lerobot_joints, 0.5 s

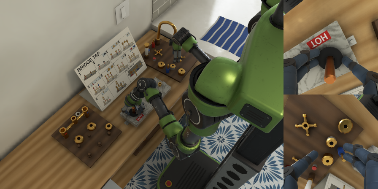R joints 6 -1 110 -25 -77 -141, 494 -309 117, 0 0 -100, -69 72 0, 52, tips 0 -35 145, 12 34 147, -12 34 147. L joints -25 0 97 -40 -88 -103, 470 118 47, 0 1 -100, 59 81 1, 46, tips 0 32 145, 12 -31 146, -12 -32 146. Torso joints 780. Base. Camera -10 644 1262, 35 -44 -83, -78 -62 0
{"right_j1.pos": 5.8, "right_j2.pos": -1.4, "right_j3.pos": 110.2, "right_j4.pos": -25.1, "right_j5.pos": -77.4, "right_j6.pos": -141.0, "right_grip.pos": 41, "right_thumb_x.pos": 0.0, "right_thumb_y.pos": -35.0, "right_thumb_z.pos": 145.5, "right_index_x.pos": 11.5, "right_index_y.pos": 33.7, "right_index_z.pos": 146.6, "right_middle_x.pos": -11.5, "right_middle_y.pos": 33.7, "right_middle_z.pos": 146.6, "left_j1.pos": -24.9, "left_j2.pos": -0.1, "left_j3.pos": 96.9, "left_j4.pos": -39.5, "left_j5.pos": -88.2, "left_j6.pos": -102.9, "left_grip.pos": 36, "left_thumb_x.pos": 0.0, "left_thumb_y.pos": 31.7, "left_thumb_z.pos": 144.8, "left_index_x.pos": 11.5, "left_index_y.pos": -30.7, "left_index_z.pos": 146.3, "left_middle_x.pos": -11.5, "left_middle_y.pos": -32.1, "left_middle_z.pos": 146.2, "t1.pos": 780.0, "forward.pos": 0.0, "left.pos": 0.0, "turn_left.pos": 0.0}

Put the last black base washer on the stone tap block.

{"right_j1.pos": 5.8, "right_j2.pos": -1.4, "right_j3.pos": 110.3, "right_j4.pos": -25.1, "right_j5.pos": -77.4, "right_j6.pos": -141.1, "right_grip.pos": 41, "right_thumb_x.pos": 0.0, "right_thumb_y.pos": -35.2, "right_thumb_z.pos": 145.5, "right_index_x.pos": 11.5, "right_index_y.pos": 34.0, "right_index_z.pos": 147.0, "right_middle_x.pos": -11.5, "right_middle_y.pos": 34.0, "right_middle_z.pos": 147.0, "left_j1.pos": -25.0, "left_j2.pos": 0.0, "left_j3.pos": 100.9, "left_j4.pos": -39.6, "left_j5.pos": -91.4, "left_j6.pos": -105.5, "left_grip.pos": 44, "left_thumb_x.pos": 0.0, "left_thumb_y.pos": 37.3, "left_thumb_z.pos": 145.0, "left_index_x.pos": 11.5, "left_index_y.pos": -36.5, "left_index_z.pos": 146.6, "left_middle_x.pos": -11.5, "left_middle_y.pos": -38.0, "left_middle_z.pos": 146.5, "t1.pos": 779.9, "forward.pos": 0.0, "left.pos": 0.1, "turn_left.pos": 0.0}
